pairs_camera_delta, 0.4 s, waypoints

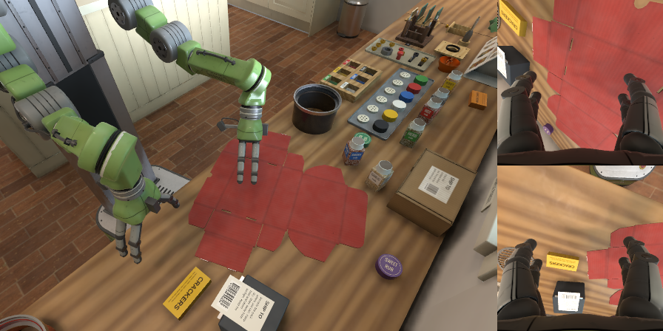R -223 139 638, 0 64 77, 40 -70 59, 126, tips 18 -74 147, 18 74 147, -18 74 147, -18 -74 147. L -2 10 805, -5 93 36, 2 -36 93, 126, tips 18 74 147, 18 -74 147, -18 -74 147, -18 74 147. Base. Camera 727, 0 -64 -77

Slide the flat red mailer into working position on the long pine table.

R: position x=+0 y=+0 z=+0 middle middle_x=+0 middle_y=+0 middle_z=+0 ring ring_x=+0 ring_y=+0 ring_z=+0 | L: position x=+38 y=-89 z=+44 rotation rx=+25.5 ry=+14.9 rz=+7.0 index index_x=+0 index_y=+0 index_z=+0 middle middle_x=+0 middle_y=+0 middle_z=+0 | base forward=+0 left=+0 turn_left=+0.0
